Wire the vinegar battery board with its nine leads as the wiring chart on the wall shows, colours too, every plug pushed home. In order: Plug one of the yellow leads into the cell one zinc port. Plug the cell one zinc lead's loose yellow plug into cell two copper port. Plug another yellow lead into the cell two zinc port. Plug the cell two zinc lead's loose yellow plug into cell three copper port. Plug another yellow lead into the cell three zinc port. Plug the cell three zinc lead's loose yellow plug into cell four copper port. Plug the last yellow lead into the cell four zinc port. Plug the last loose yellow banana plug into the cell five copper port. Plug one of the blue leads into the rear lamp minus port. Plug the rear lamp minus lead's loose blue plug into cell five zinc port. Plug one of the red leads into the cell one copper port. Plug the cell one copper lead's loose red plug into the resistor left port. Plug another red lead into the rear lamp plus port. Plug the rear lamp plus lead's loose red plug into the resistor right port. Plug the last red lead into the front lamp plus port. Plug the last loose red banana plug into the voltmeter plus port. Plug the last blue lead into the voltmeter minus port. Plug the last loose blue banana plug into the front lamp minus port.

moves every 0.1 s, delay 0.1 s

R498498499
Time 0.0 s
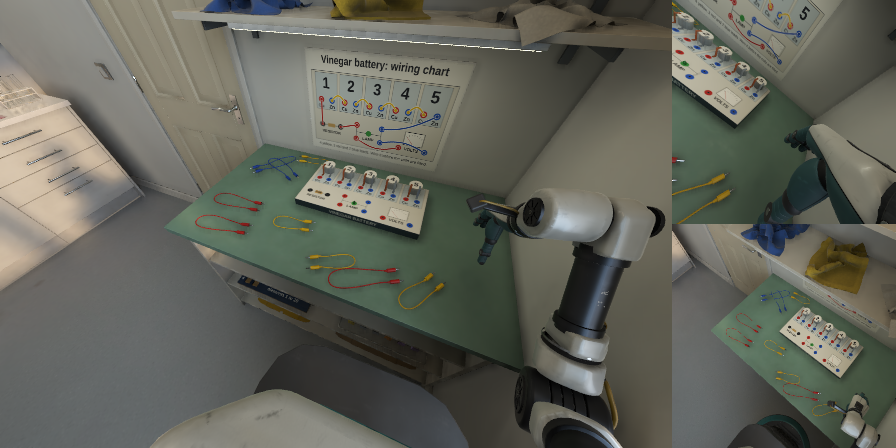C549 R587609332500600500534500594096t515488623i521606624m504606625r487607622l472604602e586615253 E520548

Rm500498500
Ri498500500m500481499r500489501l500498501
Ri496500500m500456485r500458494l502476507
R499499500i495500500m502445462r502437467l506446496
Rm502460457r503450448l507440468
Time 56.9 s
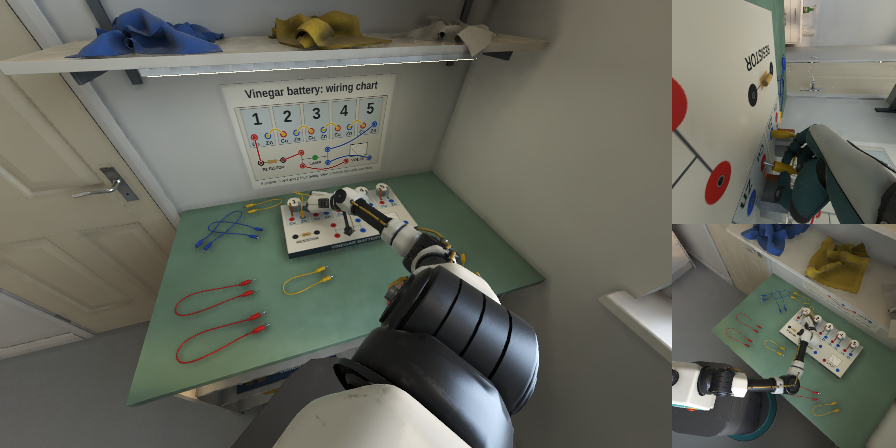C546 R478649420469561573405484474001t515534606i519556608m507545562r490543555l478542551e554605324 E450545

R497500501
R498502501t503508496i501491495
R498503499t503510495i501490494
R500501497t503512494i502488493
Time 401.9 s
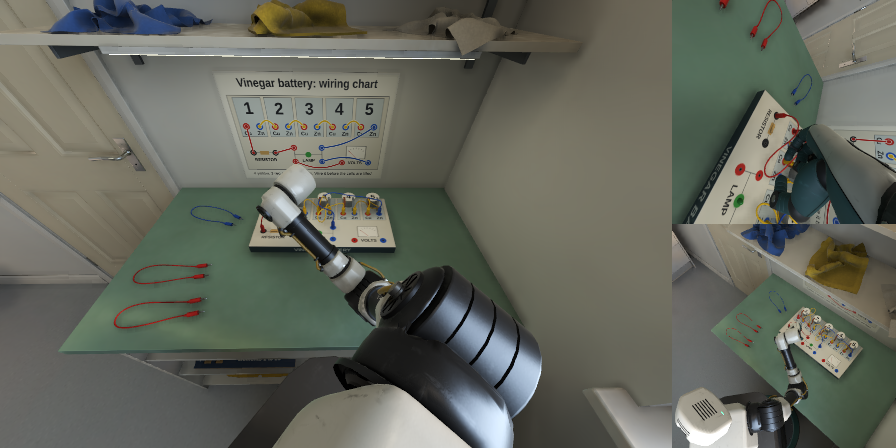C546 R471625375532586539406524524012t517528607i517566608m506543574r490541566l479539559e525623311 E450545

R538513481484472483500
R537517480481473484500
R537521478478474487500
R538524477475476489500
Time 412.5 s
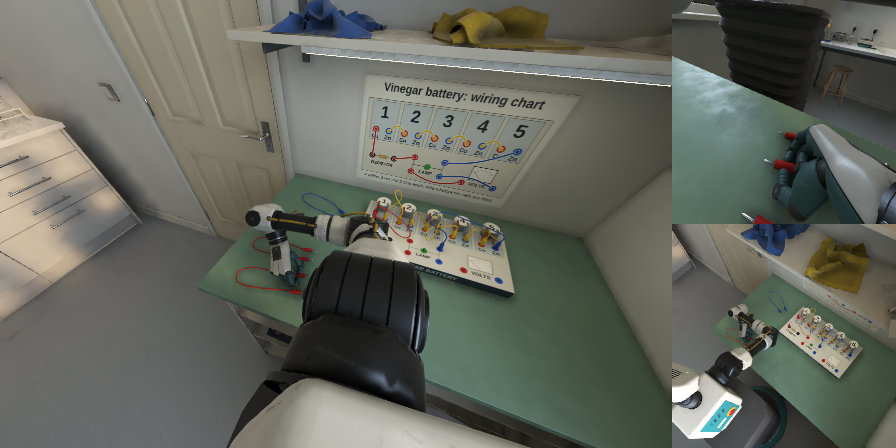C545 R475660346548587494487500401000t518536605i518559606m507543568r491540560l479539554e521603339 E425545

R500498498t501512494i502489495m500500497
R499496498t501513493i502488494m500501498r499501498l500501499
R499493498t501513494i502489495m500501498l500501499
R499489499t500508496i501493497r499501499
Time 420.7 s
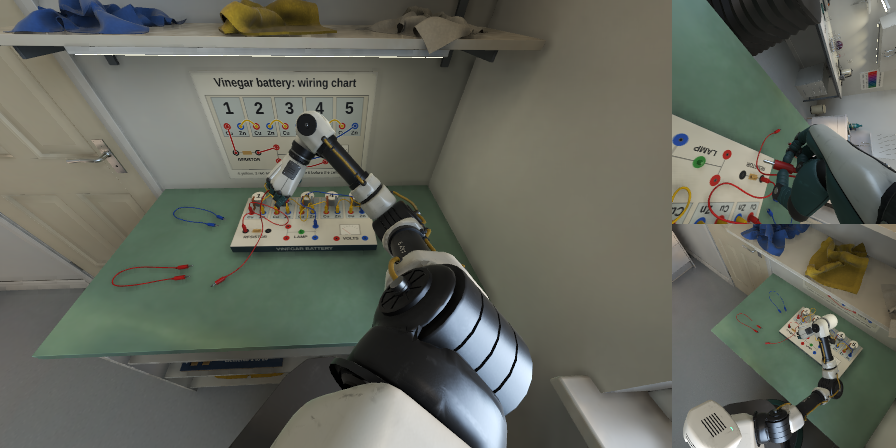C546 R460605379454584528467513406001t518536606i518559607m507545563r490543556l478542551e538594338 E448545

R469474525505503518500
R465488528503505518500t501507497
R465508528501507516500t501509495i502492496
R468525526499509512500t501510494i502491495
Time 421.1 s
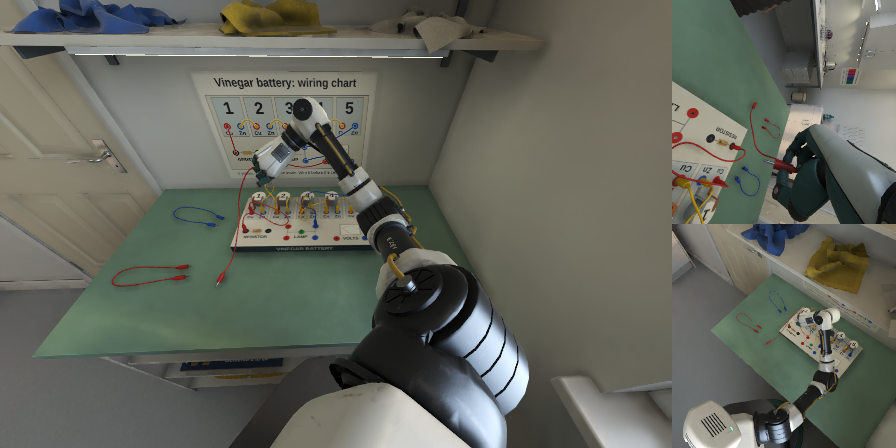C546 R446597391436569535459509409001t518536606i518559607m507545563r490543556l478542551e528592340 E448545

R474538522498509508500t501512494i502489495
R479544519499508506500t502513493i502488493
R486549515501507504500t502514492i502487493
R495550509501506501500
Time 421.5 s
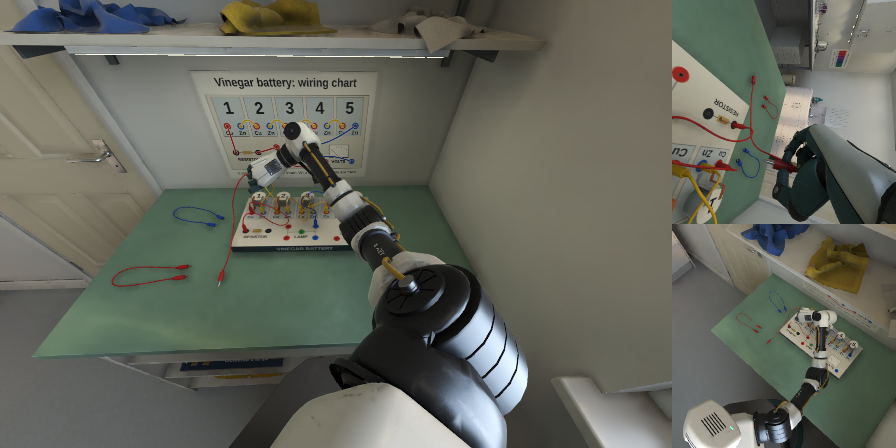C546 R435613400433562541449501414000t518536606i521558607m507545563r490543556l478542551e518597337 E448545

R512545499500501498500t501515492
R529537489499497496500
R540528482498494496500t501511494i499491495
R542522478497494497500t502506497i499494498
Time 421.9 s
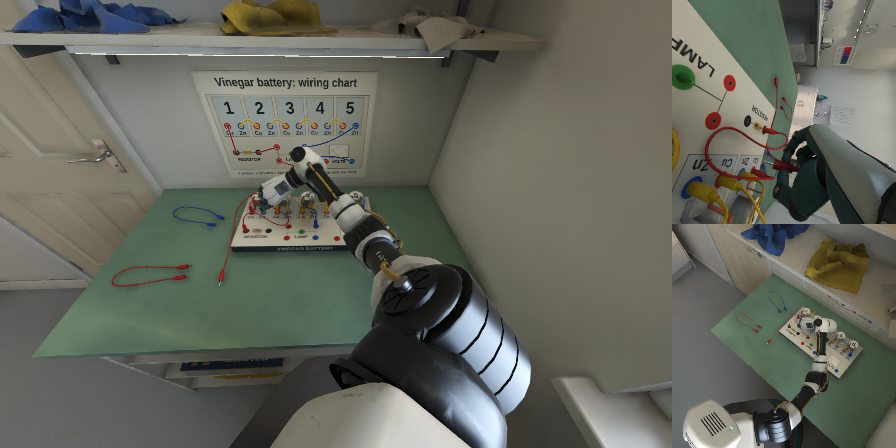C546 R442631400435564541449502414000t518537606i520558607m507545563r490543556l478542551e521602334 E448545

R535517480497496498500t502507496i500494497
R526515484498497499500t501509495i501492496
R517511489t500508496i501493497
R510508493t500507497i501494497
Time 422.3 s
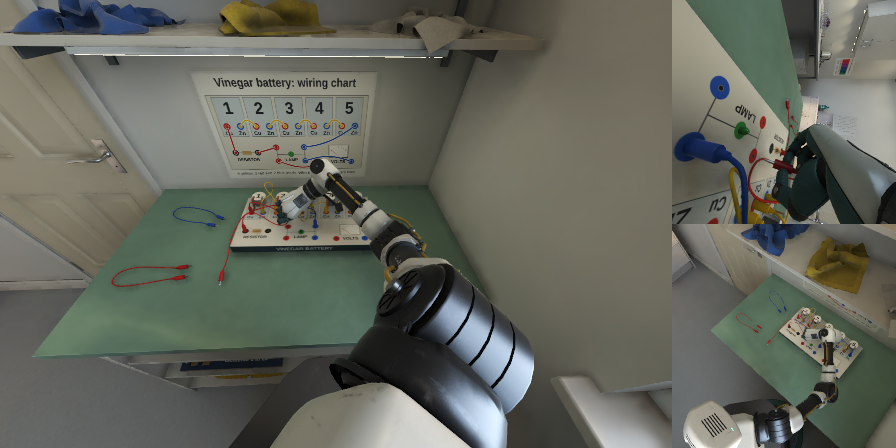C546 R455639393434567535454501411001t519536606i518558607m507545563r490543556l478542551e537603332 E448545

R506504496
R504501497
hold
R501499498
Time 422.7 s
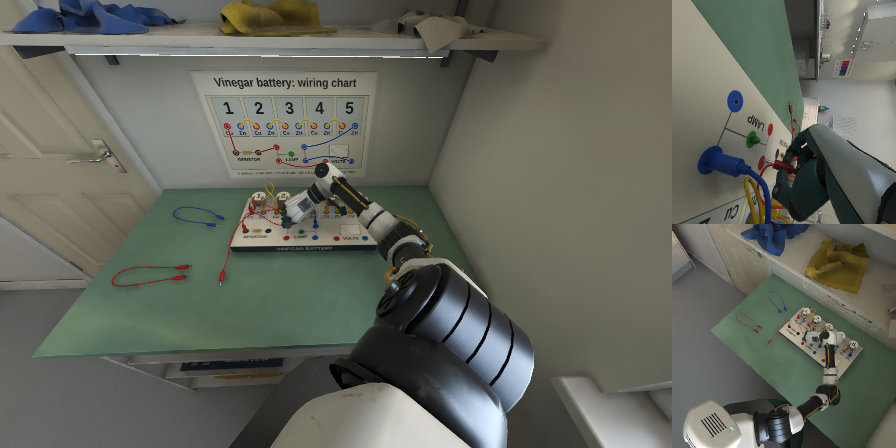C546 R458641391434567534454500411001t519536606i518559607m507545563r490543556l478542551e541603331 E448545

hold
hold
R498499501
R495500504
R494501503
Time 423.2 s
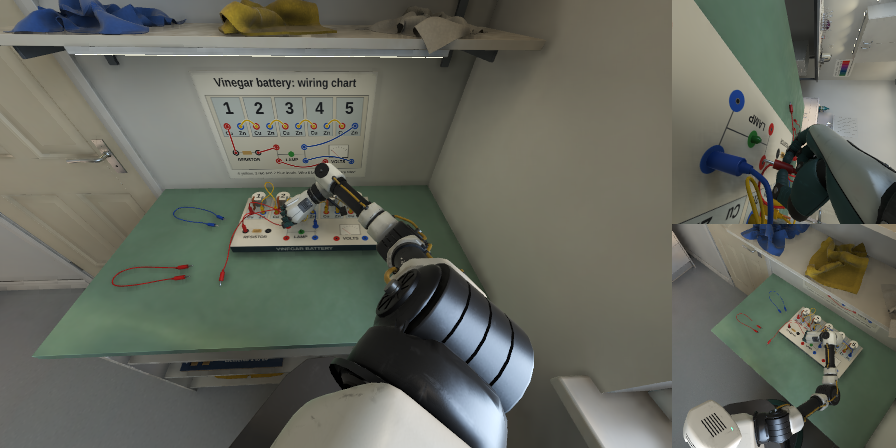C546 R458642392434567534454500411001t519536606i518559607m507545563r490543556l478542551e541604331 E448545

R494501500
R495501499500501500500
R495500498
R495500498
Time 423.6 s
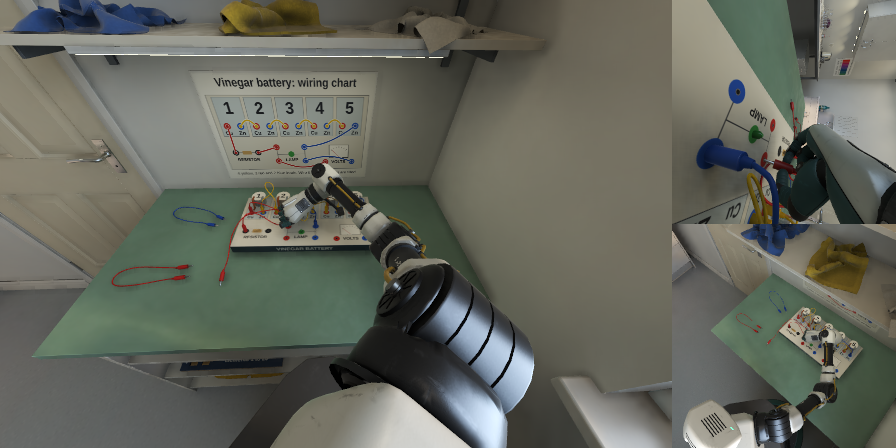C546 R455643393435567535453500412001t519536606i518558607m507545563r490543556l478542551e537605331 E448545

R495500499
R495500499
R496501499
R496501498
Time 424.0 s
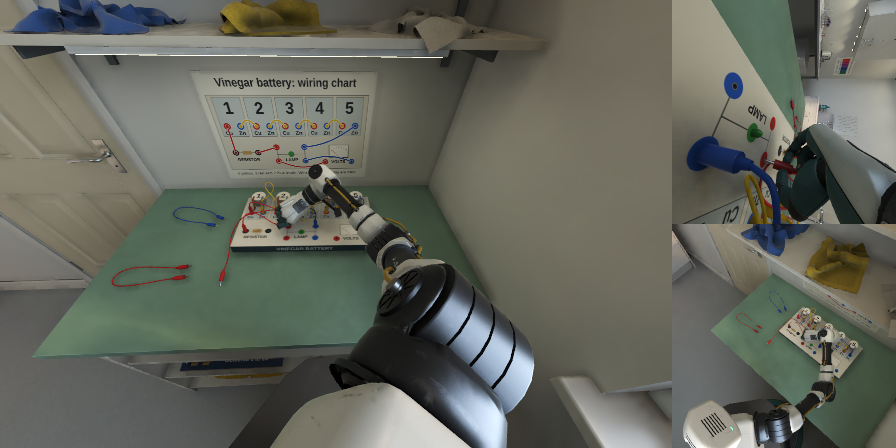C546 R453644393435567535453500412001t519536606i518558607m507545563r490543556l478542551e534605331 E448545

R496500498
R498500498
R500501499
R503500498
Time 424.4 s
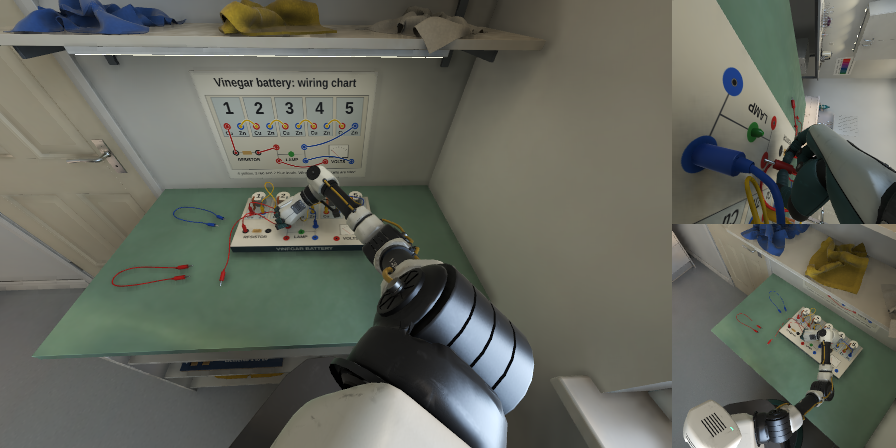C546 R452645393435567535453500412001t518536606i518558607m507545563r490543556l478542551e533606330 E448545

R504498497
R505497497
R506497497
R506498498t502509495i502493496
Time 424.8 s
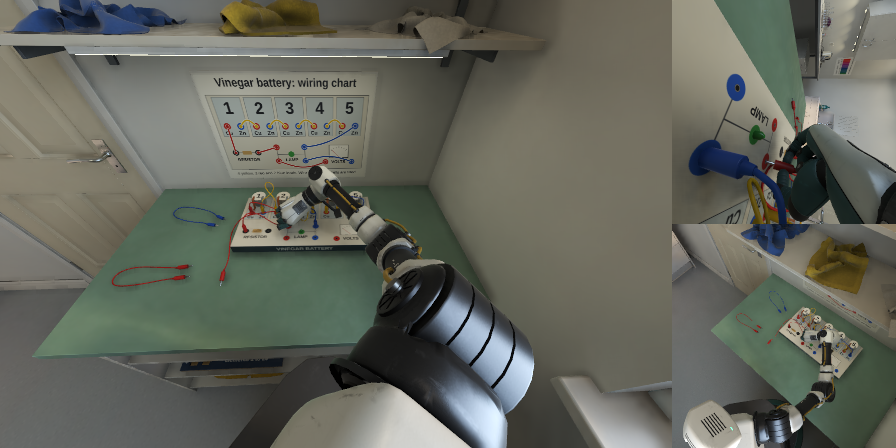C546 R454645392435567535453500412001t518536606i518559607m507545563r490543556l478542551e534606330 E448545

R506499498t502510494i502491495
R506499498t502512494i502490495
R506500498t502513493i502489494
R505500498t502514492i502487493
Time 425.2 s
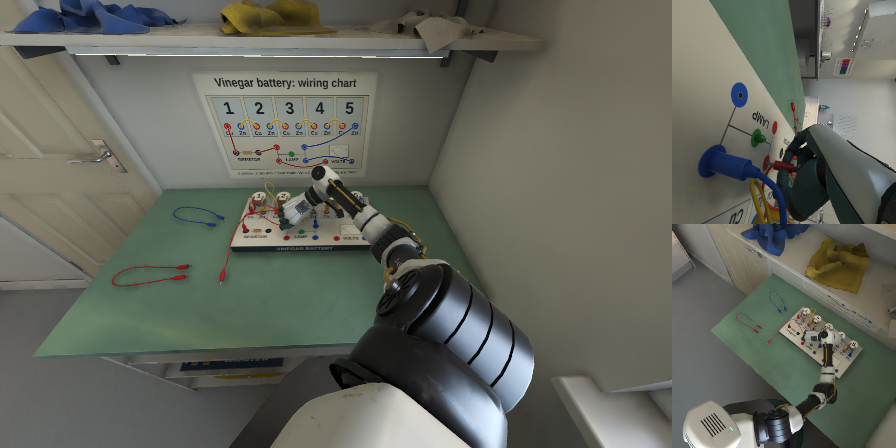C546 R456644392434567535453500412000t518537606i519559607m507545563r490543556l478542551e537605330 E448545

Rt503515491i502486492
Rt502515491
R501499499
Rt502513493i503487493
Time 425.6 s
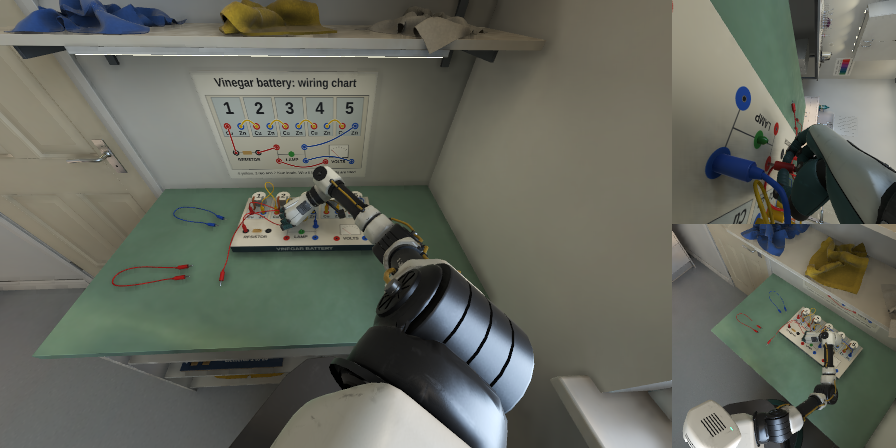C546 R457645392434567535453500412000t518537606i518559608m507545563r490543556l478542551e538605330 E448545

Rt502515492i503486492
Rt502517489i503483489
R501501500t503522485i502478485
R501502500t503518488i503482488
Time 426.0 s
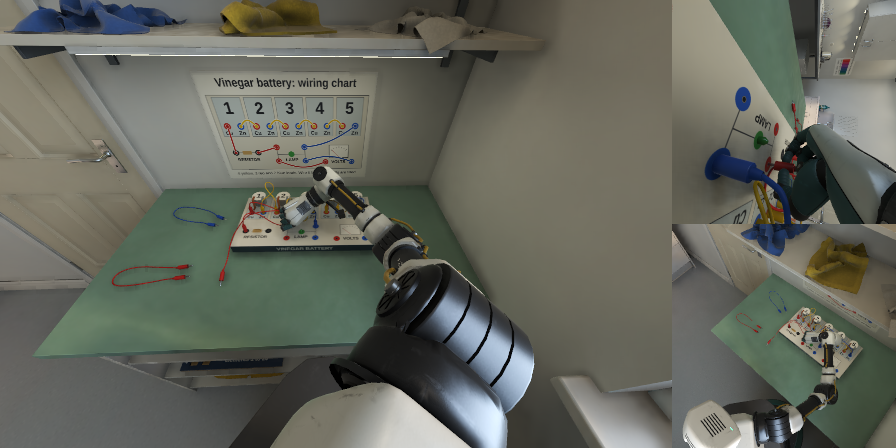C546 R457645392435567535453500412000t517537606i519559608m507545563r490543556l478542551e539605330 E448545

R501504500t503514492i503485492m500500499r500501499
R501505499t503516490i503483490
R501506499t503518488i504481488
R501506499t504521486i505480486m500500501
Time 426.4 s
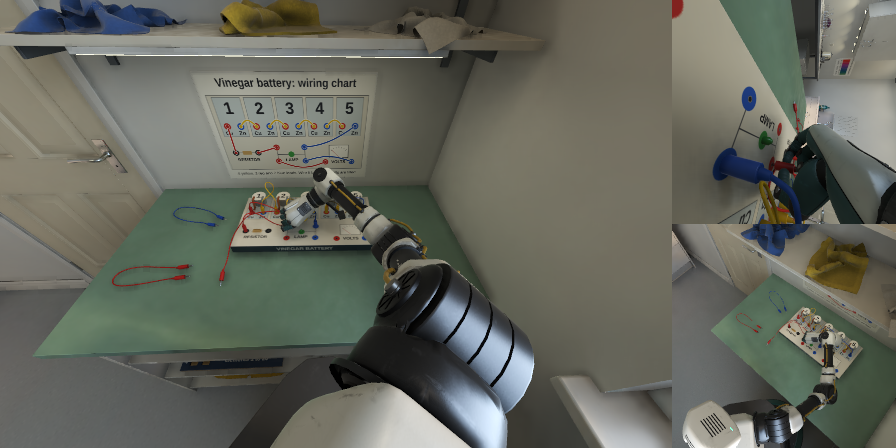C546 R457646392434567535453500412000t517537606i518559608m507545562r490543555l478542551e538605330 E448545

R501507499t504522485i505478484
R501509499
R501511499
R501511499
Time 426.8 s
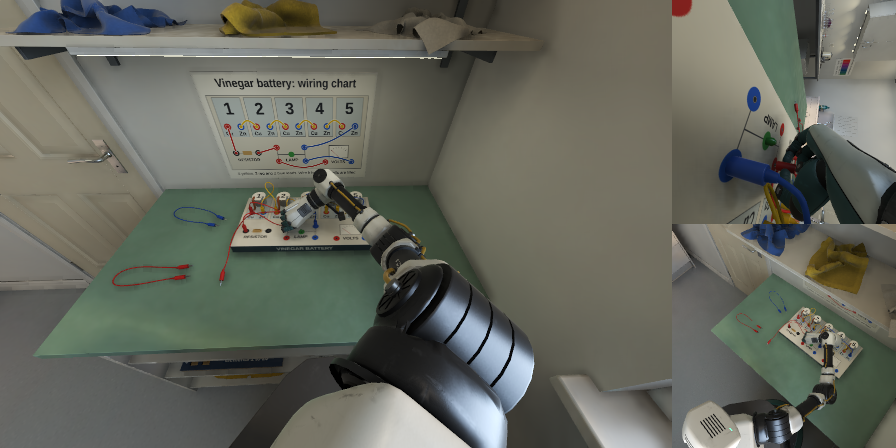C546 R457648393434567535453500412000t515538605i518559608m507545563r490543555l478542551e537606331 E448545

R501508499
hold
hold
R501503499t505520487i505480486r500499501l500500501
R501499499t503509495i502489493m500499505l500500503
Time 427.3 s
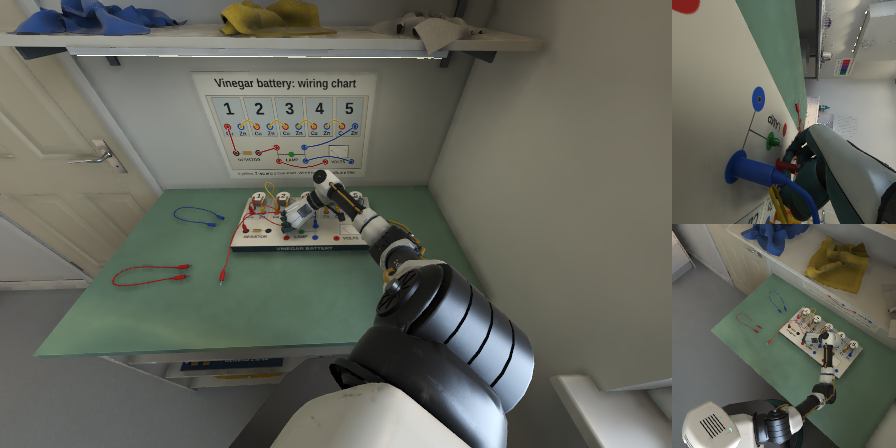C546 R457648393434567535453500412000t515538605i518559608m507545563r490543555l478542551e536606331 E448545

R501498499t502497501i500501499m500499506r500497506l501498507
R501496499t502492501i499505500m500498508r500498509l501498504
R501490498t502491501i500506500m500500505l500499502
R499482498i500505500m499500504r500500505l500500502
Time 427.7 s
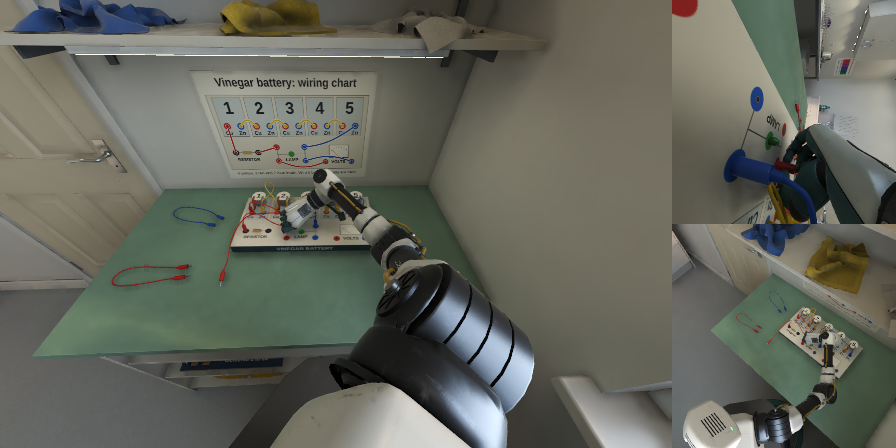C546 R457648392435567535453500412003t517535606i518562608m507544569r490540561l478540556e537606330 E448545

R499480498t500498500i500502500m499500505
R499482498i500499500m500500503
R500489498l500500501
hold
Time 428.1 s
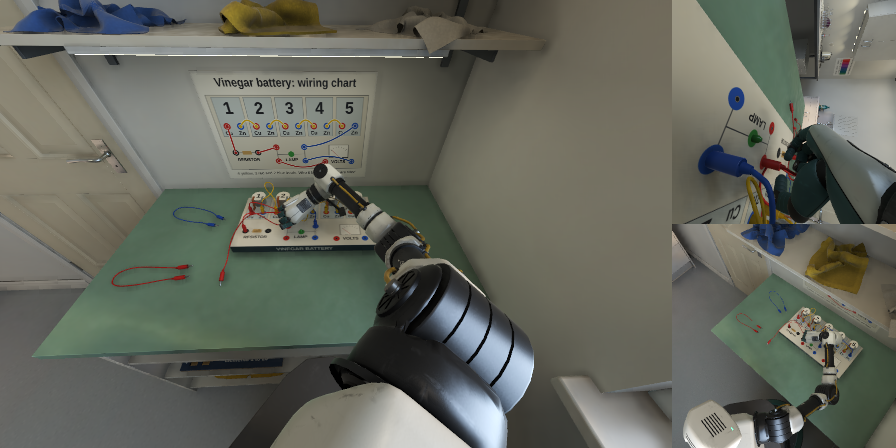C546 R457641392435567535453500412011t518529606i518566608m506543575r490540566l478540558e540604331 E448545

hold
Rl501500501
Rt500505500i500495500l501499501
R499499498
R500500499i500495500
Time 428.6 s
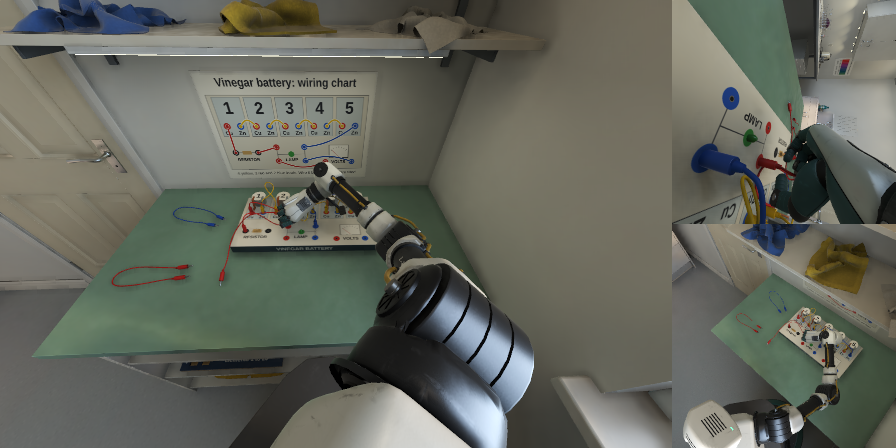C546 R457641392435567535453500412007t518531606i518562608m506544575r490540566l479539559e540604331 E448545

R500500499t500502500i501495500
Ri501495500
Rt500502500i501495500
Rt500503500i500495500
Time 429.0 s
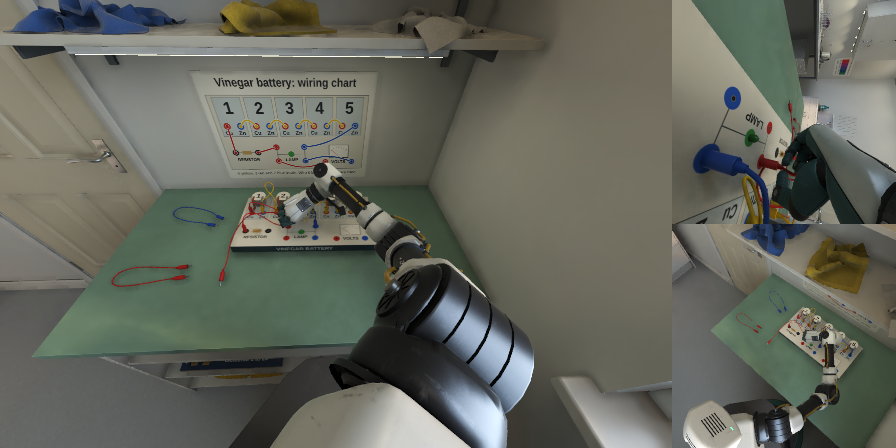C546 R457641392435567535453500412000t518534606i519556608m506544575r490540566l479539559e540604331 E448545

R500500498t500503500i499500500
R500502499t500503500
R500504499t500503500
R500503499t500504500i500501500
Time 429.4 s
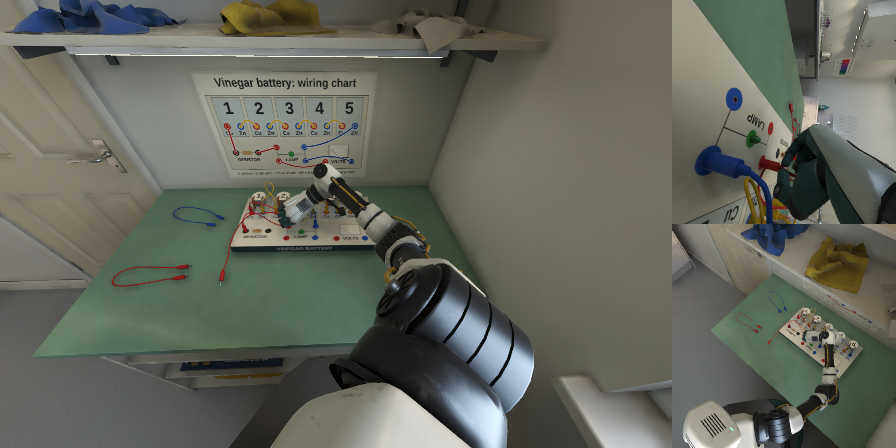C546 R457642392435567535453500412000t517538607i519556608m506544575r490540566l479539559e540604331 E448545

R500503499t501503498i501496498m500500499
R500504499t502511492i503487492m500500497r500500498l500501498
Rt503519486i504480486r500500497
Rt504522484i505478484m500500497r500500497l501500497
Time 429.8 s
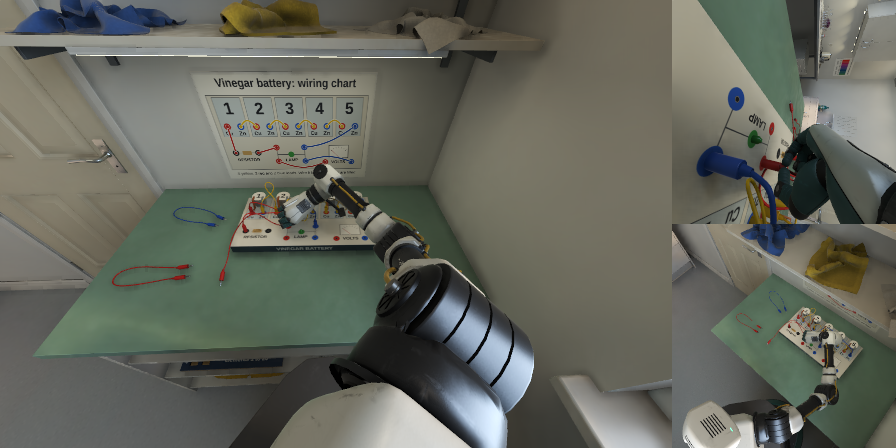C546 R457642392434567535453500412000t517539606i519556607m507544573r490540565l479539558e539604331 E448545

Rm500500497r500500497l501500498
Rm500500497r500500497l501500498
Rm500500497r500500497l500500498
R501507499m500500497r500500497l500500498
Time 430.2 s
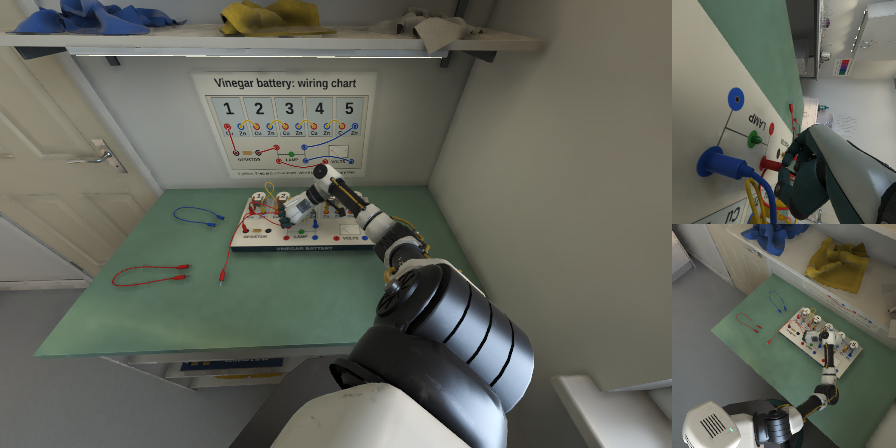C546 R457642392434567535453500412000t517539606i519556608m507544569r490540561l479540555e539604331 E448545

R501509499
R501512499m500500497r500501497l500501498
R501514499
R501515499m500500497l500501498
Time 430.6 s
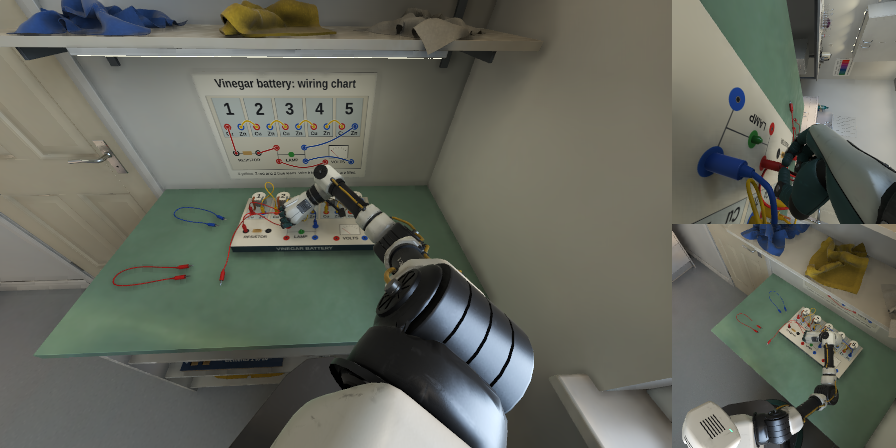C546 R456643393434566535453500412000t517539606i519556607m507544566r490541558l479540553e539604332 E448545

Rm500501498r499501499
R501516500
hold
R501516499m500500499r500501499l500501499
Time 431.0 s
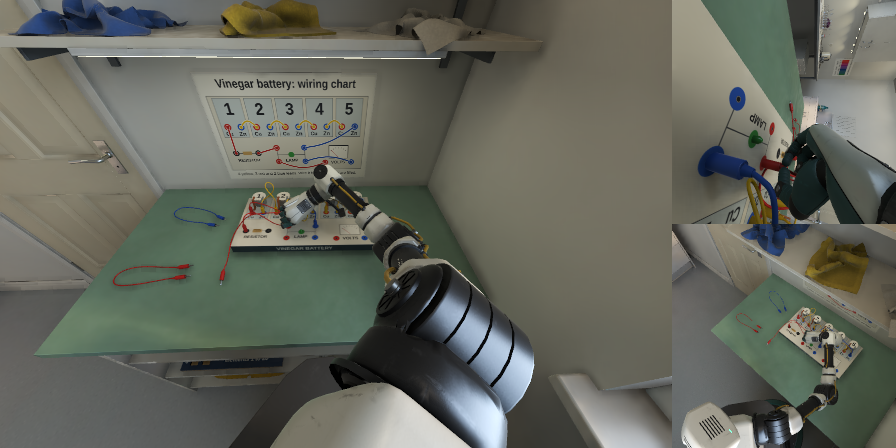C546 R456643393434566535453500412000t517539606i519556607m507545563r490541557l478541552e538605332 E448545

hold
hold
R500498500t504520486i505480486m500500501r500501500l500500501
R501497499t502509494i502491494m500499505r500499504
R500497499t501495500i500505499m500498508r500498508l501498504
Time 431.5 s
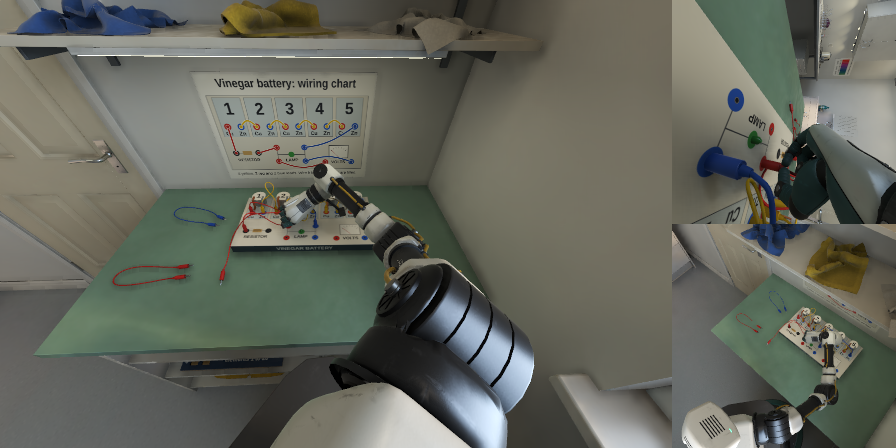C546 R457642392435568534453500412000t517539606i519555608m507545563r490542556l478542551e539604332 E448545

R501497498t500489501i499510500m500499506r500499506l501497507
R502493497t500487502i499511501r500500503
R505490495t500492501i499507501m499501505r500500502
R508486494t500498499i500502500r500500502l500500502
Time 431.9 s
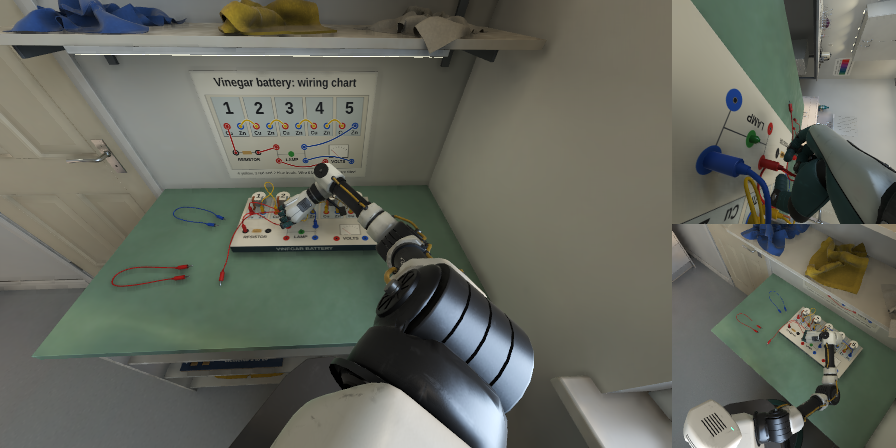C546 R458641391435567535453500412011t518528607i518565608m507543570r490541563l479539558e540604331 E448545

R511482493t500501499m500500503r500500502
R511481493i500499500
R509484493r500499501
R505491495
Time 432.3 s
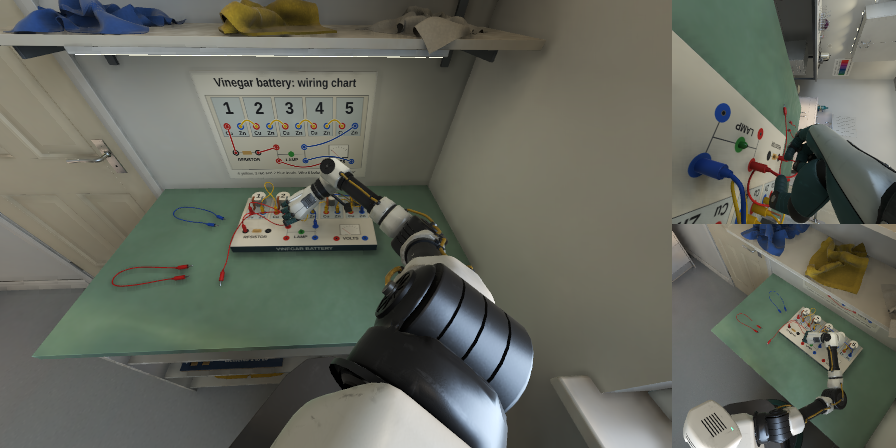C546 R462635389435567535453500412012t518528606i518566608m506543574r490541565l478539559e549599331 E448545

R502496497
hold
hold
hold
hold
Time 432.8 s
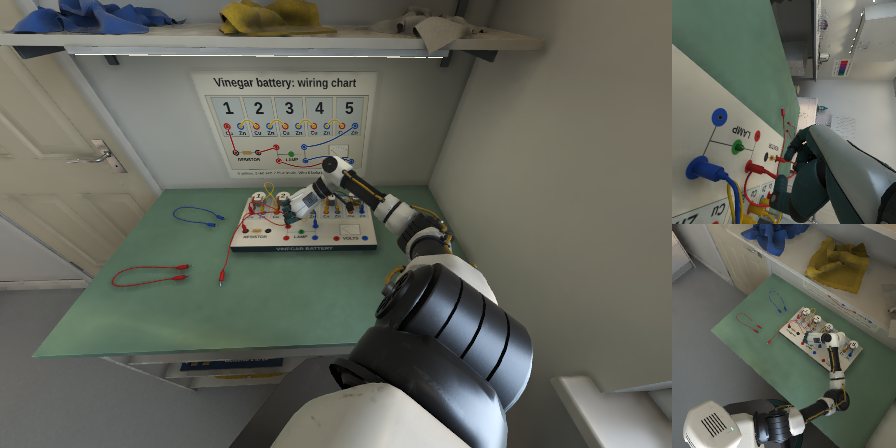C546 R463633388435567535453500412011t518528606i518566608m506543574r490540566l478539559e552597332 E448545

R496493497499501499500t500499500i500501500
R491486493497502498500
R482478487493505496500
R474474482489508493500
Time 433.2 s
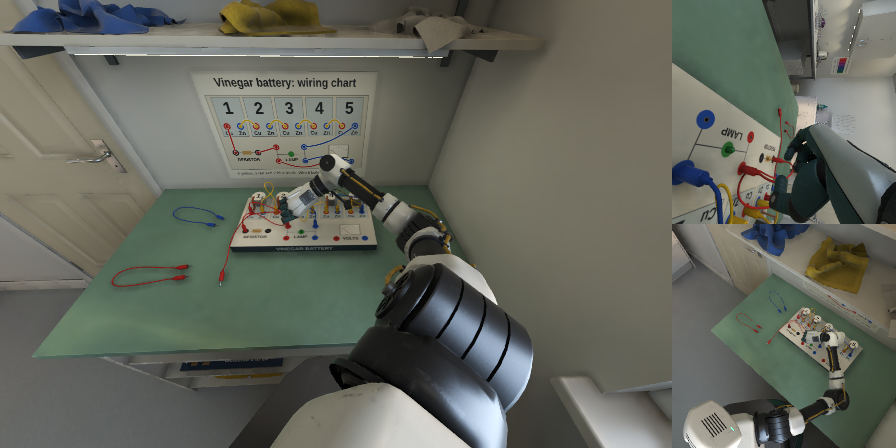C546 R460630387437570534451498413012t518528606i518566608m506543574r490540566l478539559e551597332 E448545

R466476477485510489500
R460481474481513487500
R456488472478516485500
R455493471476518483500
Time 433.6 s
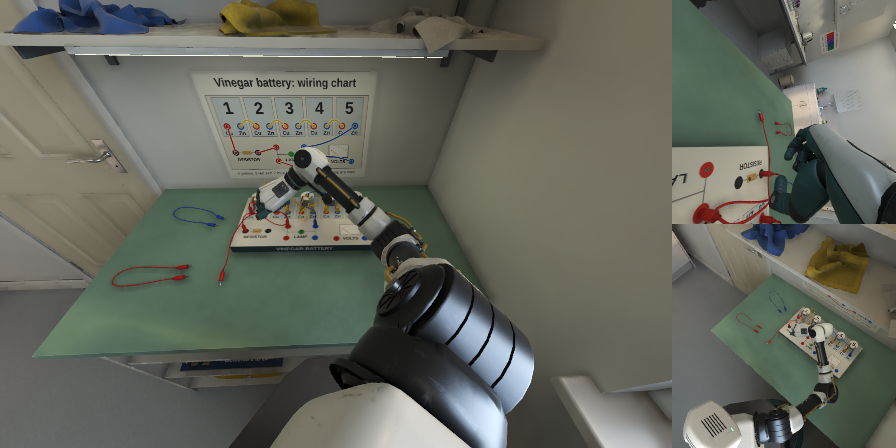C546 R446622377454585524437488424013t518528606i518567608m506543574r490540566l478539559e537604332 E448545

R454496471474519482500
R455497472473519482500
R455502472473519481500
R456510472473519481500
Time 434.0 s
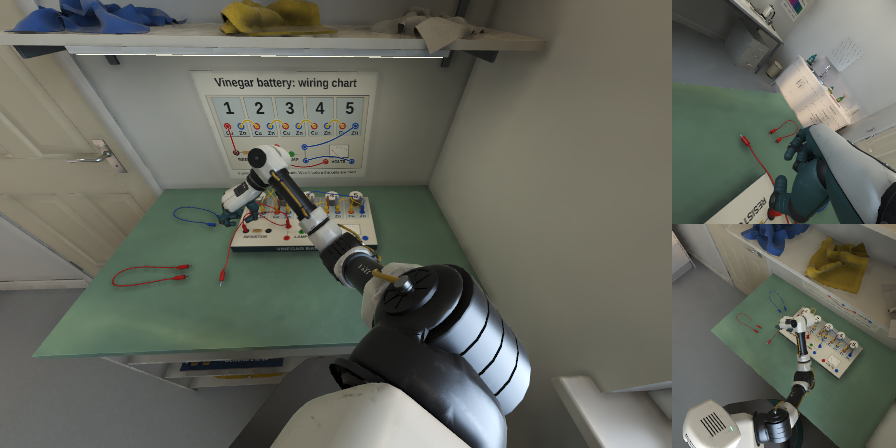C546 R429622365482598497415483450013t518528606i518567608m506543574r490540566l478539559e507609326 E448545

R459524474474519482500
R464536477476518483500
R473545482480515486500
R483546488485511490500
